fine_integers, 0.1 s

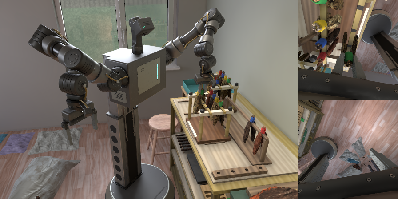R 270 -600 404, 0 0 -100, 0 -100 0, 110. L 372 218 291, -18 18 -97, -71 -71 0, 21. Camera 940 -1033 931, -55 70 -46, 79 61 -3
27009,-59977,40397,-31410,10,-3,11000,37178,21759,29124,-27919,11550,3676,2070

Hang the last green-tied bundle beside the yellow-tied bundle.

26986,-59953,40402,-31413,9,-3,11000,37128,21826,26216,-27927,11572,3623,1870
